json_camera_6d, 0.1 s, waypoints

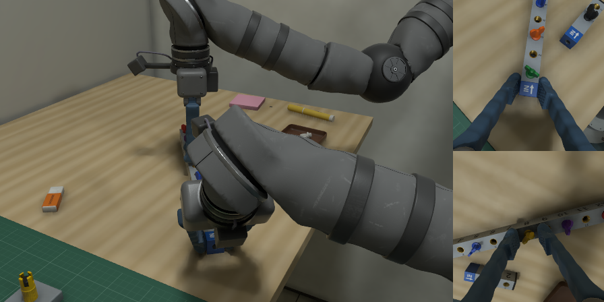R -62 -3 800, -1 89 46, -10 -46 89, 29. L -17 122 610, -12 46 88, 98 -8 18, 24. Camera 1207, 1 -89 -46
{"right": {"position": [-0.062, -0.003, 0.800], "rotation": [-0.995, 0.033, -0.090, -0.095, -0.456, 0.885], "gripper": 0.029}, "left": {"position": [-0.017, 0.122, 0.610], "rotation": [-0.148, -0.885, 0.441, 0.981, -0.077, 0.176], "gripper": 0.024}}

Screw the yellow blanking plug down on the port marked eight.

{"right": {"position": [-0.062, -0.003, 0.800], "rotation": [-0.573, 0.367, -0.733, -0.820, -0.271, 0.505], "gripper": 0.029}, "left": {"position": [-0.017, 0.122, 0.610], "rotation": [-0.149, -0.886, 0.440, 0.981, -0.077, 0.177], "gripper": 0.000}}
